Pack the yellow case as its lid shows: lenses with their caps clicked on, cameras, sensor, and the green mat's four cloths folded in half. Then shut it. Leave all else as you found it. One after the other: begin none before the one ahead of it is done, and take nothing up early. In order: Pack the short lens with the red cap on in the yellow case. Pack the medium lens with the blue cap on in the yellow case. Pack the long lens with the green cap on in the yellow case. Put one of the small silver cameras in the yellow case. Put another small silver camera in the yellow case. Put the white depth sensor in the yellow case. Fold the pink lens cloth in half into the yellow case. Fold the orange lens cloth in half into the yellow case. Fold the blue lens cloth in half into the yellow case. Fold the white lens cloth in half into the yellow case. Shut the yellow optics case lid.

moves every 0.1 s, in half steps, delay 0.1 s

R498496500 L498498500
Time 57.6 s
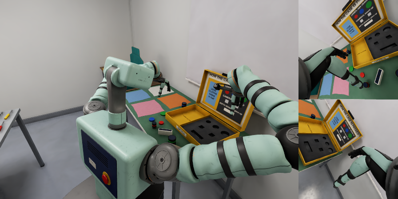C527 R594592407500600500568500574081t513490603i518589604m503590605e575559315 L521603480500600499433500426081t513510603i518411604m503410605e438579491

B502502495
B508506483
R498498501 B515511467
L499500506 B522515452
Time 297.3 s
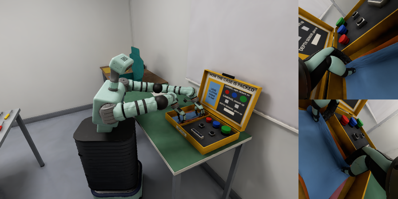C527 R556678511500600500570500428022t513523604i518557605m503557605e512609463 L595678528500600500431500572023t513478605i518443605m504442605e512634574

R495466505 L493466504
R495458505 L493456504
R495450505 L492448506
R494442507 L490444508
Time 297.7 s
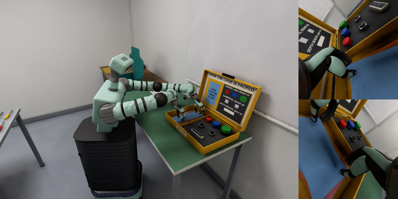C527 R556672512500600500570500428026t513520604i518559605m503558605e511605463 L594672529500600500430500572026t513480605i518442605m504441605e512632577

R494440509 L490440508
R492442508 L491440510
R491444510 L491442510
R494452509 L492450508
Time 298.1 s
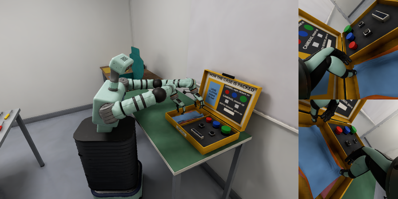C527 R554659515500600500570500428026t513520604i518559605m503558605e509596465 L593659532500600500430500572026t513480605i518442605m504441605e512625580

R494462507 L492464506500500500500
R495478503e500502502 L495478503
Re503510503
hold
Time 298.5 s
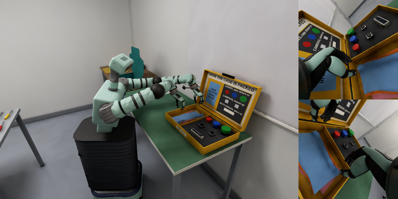C527 R554652516500600500570500428026t513520604i518559605m503558605e508594466 L592652533500600500430500572026t513480605i518442605m504441605e512623581

hold
B500500501
B499505508
B496513522
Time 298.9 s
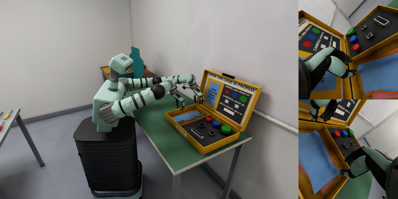C527 R554653517500600500570500429026t513520604i518559605m503558605e508594466 L592652534500600500430500572026t513480605i518442605m504441605e512622581

R497496505500500500500 B492522538
B490530552
B488536561
B486539567
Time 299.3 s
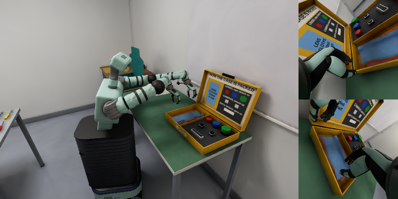C527 R547652545500600500579500438026t513520604i518559605m503558605e508594485 L583652567500600501422500562026t513480605i518442605m504441605e500622600

B485540569
B486538566
B488534559
B491528548
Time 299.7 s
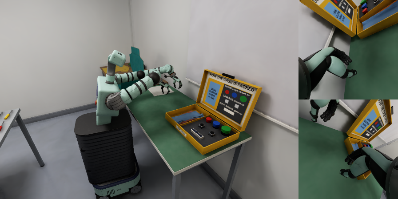C527 R529652589500600500589500455026t513520604i518559605m503558605e504594522 L560652618500600500411500545026t513480605i518442605m504441605e472622633

L500498492 B493520535
B496511520
hold
hold
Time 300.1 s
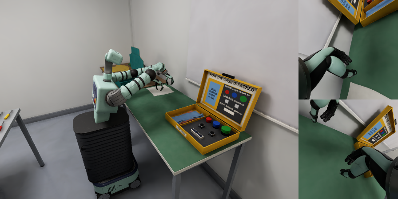C527 R519652606500600500593500463026t513520604i518559605m503558605e498594541 L546652638500600500407500537026t513480605i518442605m504441605e454622648

hold
hold
hold
hold
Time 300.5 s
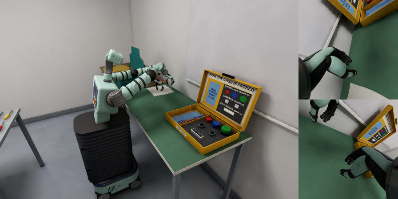C527 R519653606500600500593500463026t513520604i518559605m503558605e498594541 L547653637500600500407500537026t513480605i518442605m504441605e454623648

hold
hold
hold
hold
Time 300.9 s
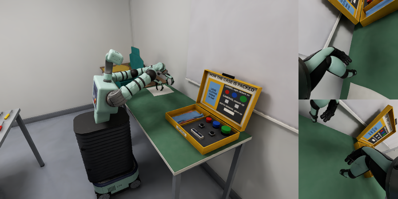C527 R519653606500600500593500463026t513520604i518559605m503558605e498594541 L547653637500600500407500537026t513480605i518442605m504441605e454623648

R501498494500498500500t500494500i500506500m500506500 L494498499500498500500t500504500i500495500m500496500
R506498491500494500500t500490500i500510500m500510500 L493502502500496500500t500510500i500490500m500490500
R516500485500490500500 L493506504500492500500t500511500i500489500m500489500
R524500479500488500500m500505500 L490510508500488500500
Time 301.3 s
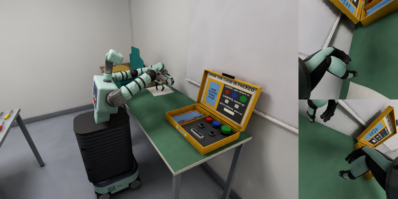C527 R520653605500600500594500466040t513513604i518566606m503565605e499594540 L546653638500600500406500535039t513486605i518435606m504435605e454623649

R531502473500482500500 L486514513500482500500
R537504468500478500500 L484518517500478500500
R539504466502476500500 L483520519500476500500
R542504465502474500500 L481522518500476500500
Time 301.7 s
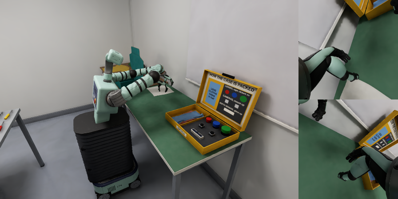C527 R529654599500600500598500483046t513510604i518569605m503568605e506594529 L544658642500600500402500518049t512491605i518430605m503430605e449626654

R542504465500476500500 L481520518500476500500
R542504465500476500500 L483520520500474500500
R542504465500476500500 L483522520500474500500
R543504465500476500500 L483522520500474500500
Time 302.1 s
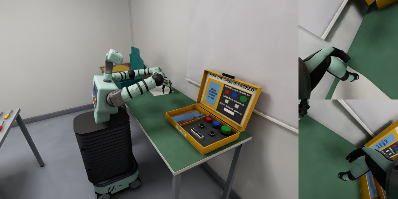C527 R537656592500600500600500499046t513510604i518569605m503568605e510595520 L541663646500600500400500501049t512491605i518430605m504430605e445627657

R543504465500476500500 L483522520500476500500
R541504467500476500500 L481522520500476500500
R541504467500474500500 L481522520500474500500
R541504467502474499500e514528452 L483520520500474500500
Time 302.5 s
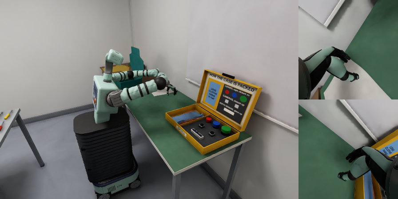C527 R548658584499600499598501520046t513510604i518569605m503568605e515599506 L537669652500600500402500480049t512491605i518430605m504430605e440630661

R541504467502476499500 L482522522500476500500
R539504466500478500500 L483522520500476500500
R534504471500480500500 L486526517500478500500
R526502478500484500500 L486530513500484500500
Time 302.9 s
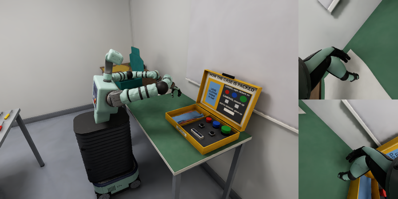C527 R556659578500600500594500535046t513510604i518569605m503568605e516602498 L534674656500600500407500464049t512491605i518430605m504430605e438631662

R516500485500490500500 L490532506500490500500
R508500492502494500500 L495530503
R503498495 L498522500
L499514498
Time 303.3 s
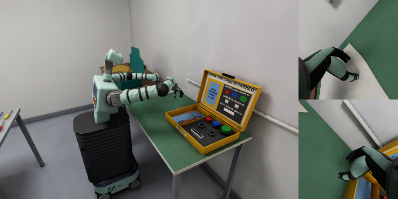C527 R560660576499600500591500542046t513510604i518569605m503568605e517604494 L532682658500600500409500458049t512492605i518430605m504430605e437635662

L496510499
L496508499
L498504500
L498502500
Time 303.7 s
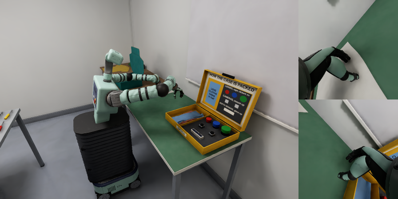C527 R560660575499600500591500542046t513510604i518569605m503568605e517604494 L532684658500600500409500458049t512492605i518430605m504430605e437636662

L499502498
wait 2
L498502500
hold
Lt501500499
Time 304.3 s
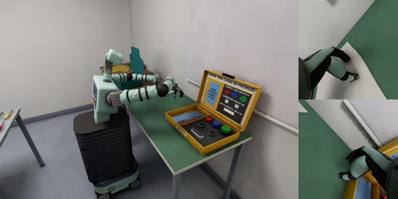C527 R560660575499600501591500542046t513510604i518569605m503568605e517604494 L532685658500600500409500458050t512492604i518430605m503430605e437637662

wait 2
R498496501
hold
Li500499500
Lt501500501
